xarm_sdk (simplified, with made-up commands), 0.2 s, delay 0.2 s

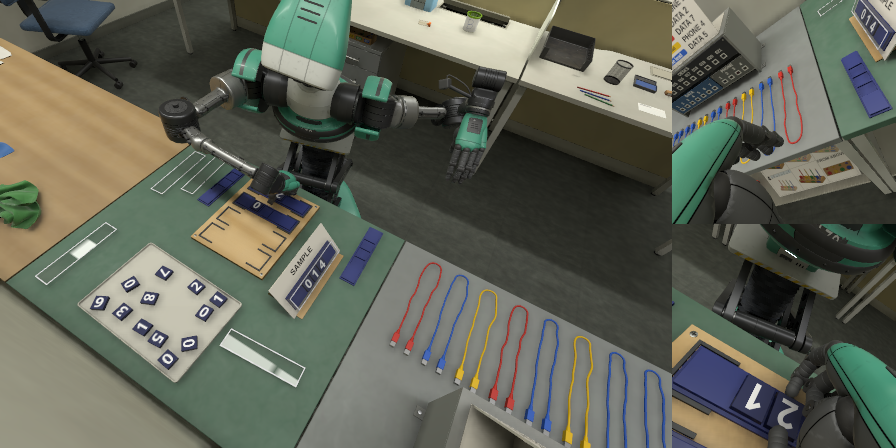R 412 -16 20, -3 -14 -99, -97 26 0, 18, tips 17 24 107, 17 68 108, 6 45 63, -10 42 56, -22 41 51. L 300 459 215, 0 0 -100, -100 0 0, 96, tips 15 12 123, 21 -106 124, 4 -106 125, -13 -107 122, -28 -104 102. Base. Camera 1047 261 821, -59 -8 -81, -25 96 9
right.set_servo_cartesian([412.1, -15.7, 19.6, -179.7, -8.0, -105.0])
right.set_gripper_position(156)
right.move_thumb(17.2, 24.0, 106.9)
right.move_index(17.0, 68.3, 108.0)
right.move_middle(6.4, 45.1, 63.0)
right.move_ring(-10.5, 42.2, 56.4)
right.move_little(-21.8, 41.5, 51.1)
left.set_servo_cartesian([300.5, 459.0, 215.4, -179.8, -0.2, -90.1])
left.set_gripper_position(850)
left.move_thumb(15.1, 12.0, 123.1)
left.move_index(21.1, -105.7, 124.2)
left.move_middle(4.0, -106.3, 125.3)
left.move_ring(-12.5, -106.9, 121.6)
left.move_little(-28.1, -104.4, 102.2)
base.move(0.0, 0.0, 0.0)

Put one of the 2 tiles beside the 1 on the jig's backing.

right.set_servo_cartesian([412.2, -16.0, 18.7, -179.8, -7.9, -105.0])
right.set_gripper_position(194)
right.move_thumb(17.2, 21.5, 106.9)
right.move_index(17.0, 71.2, 107.7)
right.move_middle(6.4, 44.9, 63.2)
right.move_ring(-10.4, 41.5, 56.1)
right.move_little(-21.2, 41.0, 51.4)
left.set_servo_cartesian([300.7, 458.7, 215.4, -179.8, -0.2, -90.1])
base.move(-0.1, -0.1, 0.0)
